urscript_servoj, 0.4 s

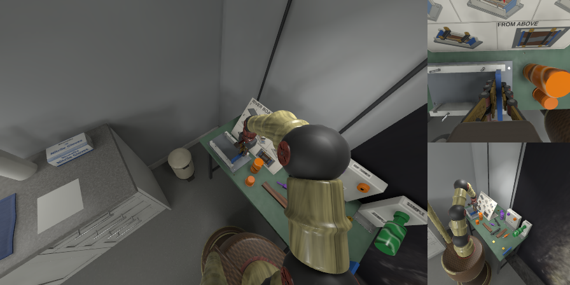R joints -42 22 29 86 0 43 52, 480 404 88, 0 0 -100, -18 -98 0, 11. Torso joints 249. Base. Camera 29 245 877, 41 37 -84, 67 -74 0
servoj([-0.7309, 0.3926, 0.5060, 1.4930, 0.0031, 0.7464, 0.9072])
rq_move(234)
set_torso([0.249])
set_base([0.000, 0.000, 0.0000])

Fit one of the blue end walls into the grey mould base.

servoj([-0.7276, 0.4002, 0.5102, 1.4909, 0.0037, 0.7373, 0.9035])
rq_move(254)
set_base([0.000, 0.000, 0.0004])
